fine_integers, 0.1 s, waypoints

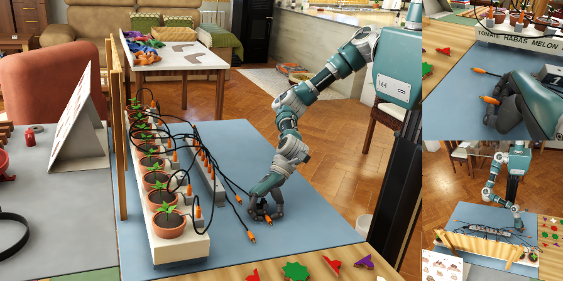R 555 138 796, 5 52 -85, 100 -10 0, 9, tips 18 29 106, 18 64 107, 6 43 74, -10 40 66, -21 39 60. Base. Camera 998 841 1414, -32 -85 -42, -94 33 5
55550,13792,79641,-20162,-18261,-5657,942,1808,2943,10616,1782,6448,10732,623,4322,7414,-978,4021,6595,-2095,3899,5956,0,0,0

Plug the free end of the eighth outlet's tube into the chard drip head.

55465,13774,79410,-20101,-18345,-5615,544,1708,3443,10716,1782,6048,10832,621,4332,7435,-985,4034,6525,-2066,3898,5967,-2,15,12
